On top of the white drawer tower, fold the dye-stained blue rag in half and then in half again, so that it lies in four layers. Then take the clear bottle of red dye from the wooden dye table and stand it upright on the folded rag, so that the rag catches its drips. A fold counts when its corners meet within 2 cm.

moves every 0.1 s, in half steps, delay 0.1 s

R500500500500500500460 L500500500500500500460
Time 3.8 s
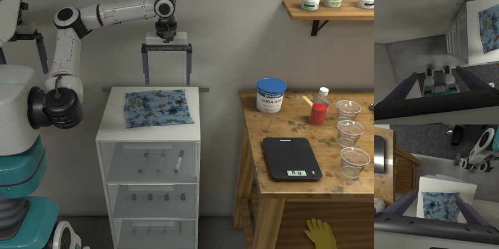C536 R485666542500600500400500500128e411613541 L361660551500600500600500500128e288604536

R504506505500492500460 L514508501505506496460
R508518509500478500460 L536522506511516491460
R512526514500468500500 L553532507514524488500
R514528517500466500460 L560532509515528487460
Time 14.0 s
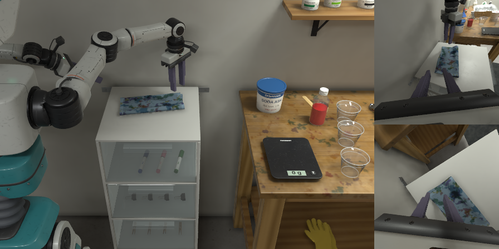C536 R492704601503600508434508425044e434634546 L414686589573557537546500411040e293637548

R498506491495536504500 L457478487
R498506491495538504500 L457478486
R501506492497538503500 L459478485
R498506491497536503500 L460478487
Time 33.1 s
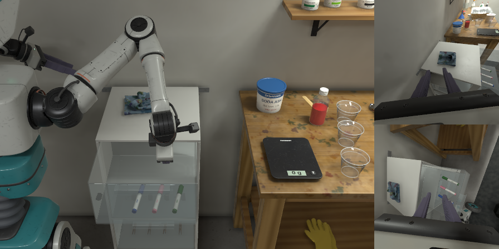C536 R485704495498585552504552415038e464611523 L393675582573557537546500411040e270630542

R496484600482500500500
R494484602483500499500
R493486600483500499500
R493486600483500499500
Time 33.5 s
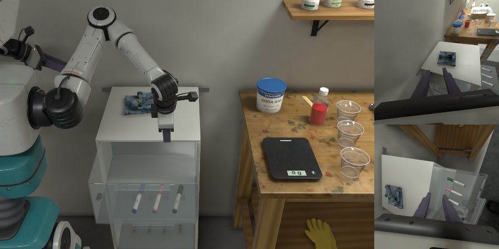C536 R484700520498593536505536407038e427613541 L393675582573557537546500411040e270630542

R493484600483500499500
R492486601483500499500
R489490598484500500500
R485496599484502500500
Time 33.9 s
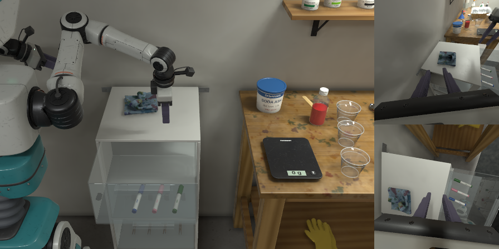C536 R482697539499597524505524403038e412618543 L393675582573557537546500411040e270630542

R478504597487502500500
R471512598489502499500
R466518597492504499500
R464522593492504499500
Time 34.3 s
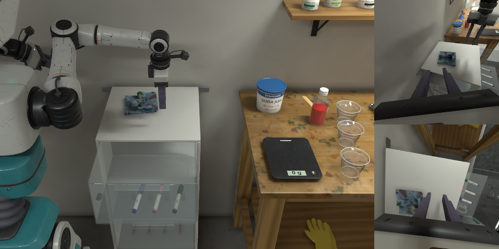C536 R477698560500599513504513401038e403624544 L393675582573557537546500411040e270630542

R464522593493504501500
R464520593493504501500
R467520588493504501500
R469520581493502501500
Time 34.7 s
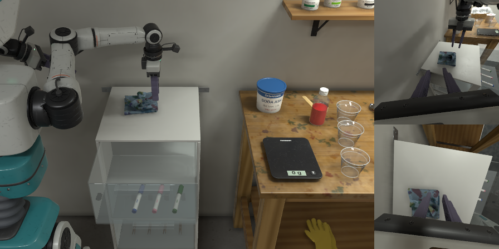C536 R468703584500600504501504400038e403632546 L393675582573557537546500411040e270630542

R476516568494502500500
R481512552497502500500
R490504529500502500500
hold
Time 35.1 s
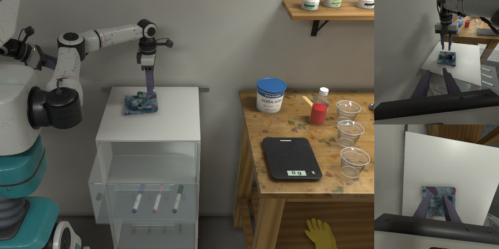C536 R463706596500600500500500400038e407636547 L393675582573557537546500411040e270630542

hold
hold
hold
hold
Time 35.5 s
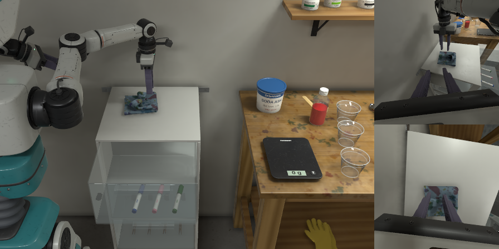C536 R463706597500600500500500400038e407636547 L393675582573557537546500411040e270630542

Re504482499
Re507466496
R503500500e512462495
Re515456493
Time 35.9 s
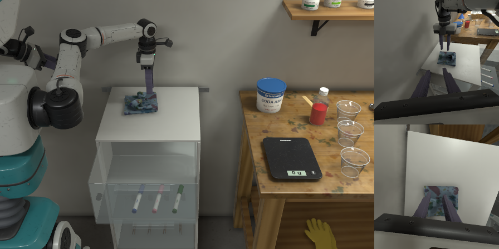C536 R463706597500600500500500400038e408632546 L393675582573557537546500411040e270630542

R500500500e518456493
Re519460492
Re521462490
Re525462489
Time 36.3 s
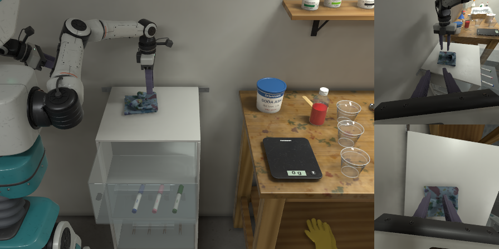C536 R463706597500600500500500400038e412623545 L393675582573557537545500411040e270630542

R500500500e525466489
R500512500e517486496
R497528500e505506503
R497534500e502514506
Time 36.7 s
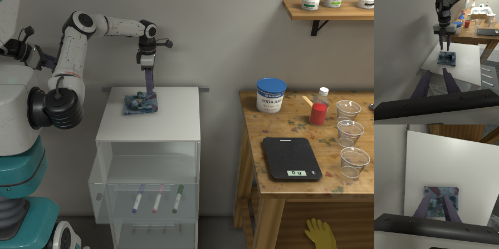C536 R463708597500600500500500400038e416617543 L393675582573557537546500411040e270630542

R498530501
R497524500
R494518500
R487510500
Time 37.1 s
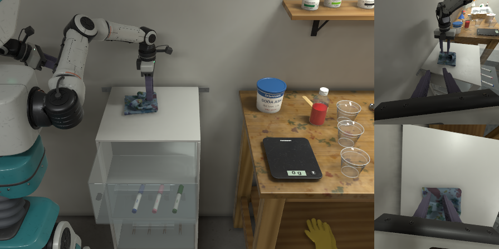C536 R463714597500600500500500400038e417620544 L393675582573557537546500411040e270630542

R480504498
R475498498
R472496498
R466494497
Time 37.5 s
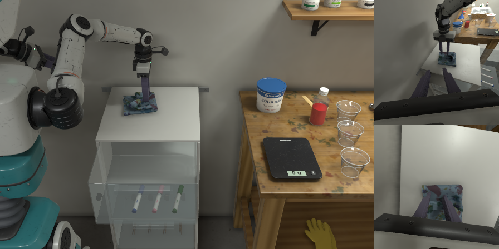C536 R458715597500600500500500400038e413620544 L393675582573557537546500411040e270630542

R462494495498500501500
R455494493498500504500
R451494494501500507500
R448496494501500510500
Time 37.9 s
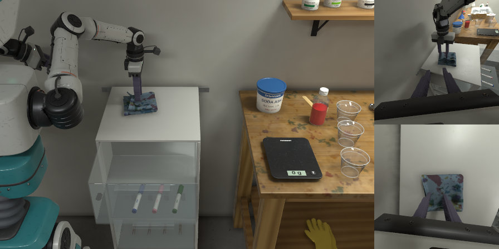C536 R449713596498600500500500400038e407617542 L393675582573557537546500411040e270630542

R447498493499500511500
R447498493499500511500
R448494491499500511500e487484490
R460482487500498506500e486474486
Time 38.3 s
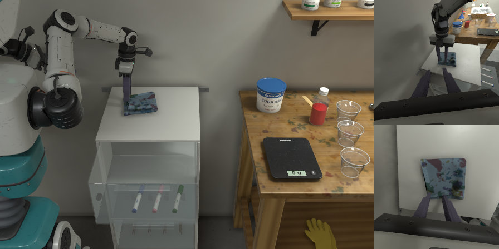C536 R437713594490600500500500400038e403615540 L393675582573557537546500411040e270630542

R478470480500494500500e480468480
R498464476500488497500e483472480
R516462473500482494500e490472482
R526462475499480493500e500466482
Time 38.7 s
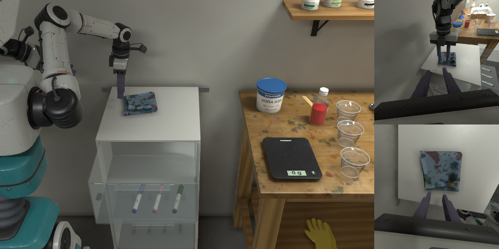C536 R434706590491600500506500400038e399609537 L393675582573557537545500411040e270630542

R525464477499482493500e509462479
R516478484499488496500
hold
hold
